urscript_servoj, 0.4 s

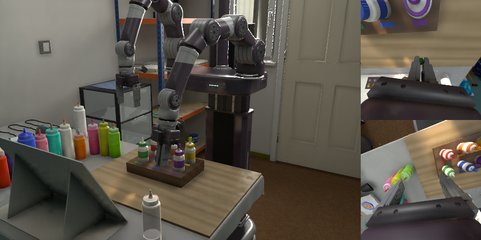R joints 5 14 30 110 2 26 -3, 383 -216 262, 0 2 -100, 8 100 2, 92. L joints -11 52 30 67 -1 20 1, 553 92 124, 19 -3 -98, 19 98 1, 11. Torso joints 808. Base. Camera 1358 728 597, -79 -54 -30, -57 82 -1
servoj([0.0915, 0.2484, 0.5205, 1.9266, 0.0351, 0.4472, -0.0451]) # right
rq_move(6) # right
servoj([-0.1977, 0.9038, 0.5281, 1.1614, -0.0234, 0.3508, 0.0229]) # left
rq_move(225) # left
set_torso([0.808])
set_base([0.000, 0.000, 0.0000])

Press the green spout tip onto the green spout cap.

servoj([0.1204, 0.2878, 0.5365, 1.9052, -0.0026, 0.4178, 0.0023]) # right
servoj([-0.4055, 0.7148, 0.5620, 1.3138, -0.0006, 0.3656, 0.0062]) # left
rq_move(255) # left
set_base([0.000, 0.000, 0.0002])
